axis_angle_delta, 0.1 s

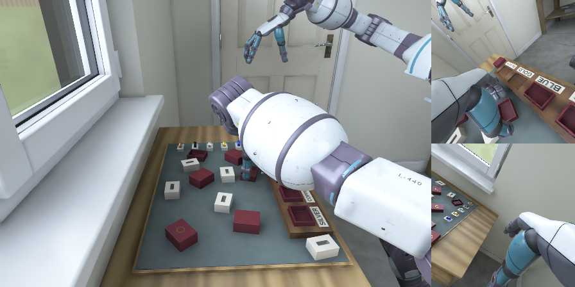R 589 -512 265, 0 0 -100, 100 0 0, 119, tips 21 -14 152, 30 130 154, 6 130 155. L 722 -58 48, -1 1 -100, 31 95 1, 66, tips 21 -15 153, 33 -101 155, 9 -101 155. Base. Camera 843 619 452, -4 -90 -44, -100 5 -1

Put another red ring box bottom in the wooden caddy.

right position: 0.0 0.0 0.0; thumb: 0.0 0.0 0.0; index: 0.0 0.0 0.0
left position: 0.0 0.1 -0.8; gripper: 5.8; thumb: 0.0 -0.5 0.0; index: 0.0 0.5 0.0; middle: 0.0 0.6 0.0
base: 0.0 0.0 0.0
